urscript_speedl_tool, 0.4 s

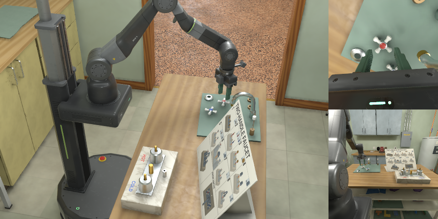R 281 1098 1556, 0 100 -1, 49 -1 -87, 47. Base. Camera 1171, 0 61 79, 100 0 0

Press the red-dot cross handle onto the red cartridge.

speedl(in_tool([0.007, -0.004, 0.015, 0.00, 0.00, 0.00]), a=5)
rq_move(145)
set_base([0.000, 0.000, 0.000])
